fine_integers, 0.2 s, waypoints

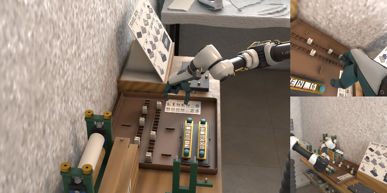R 421 -464 994, 2 -1 -100, 75 -67 2, 39, tips 15 9 124, 15 84 126, 6 43 74, -10 40 66, -21 39 60. Base. Camera 1065 734 1874, -33 -77 -54, -92 40 -1
42086,-46386,99437,28537,12762,216,3936,1516,940,12449,1506,8421,12567,610,4331,7428,-995,4015,6572,-2124,3885,5956,0,0,0

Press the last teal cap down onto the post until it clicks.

43804,-47054,99848,28560,12790,163,3980,1503,868,12459,1513,8381,12560,596,4353,7380,-1000,4026,6531,-2095,3888,5956,-33,20,0
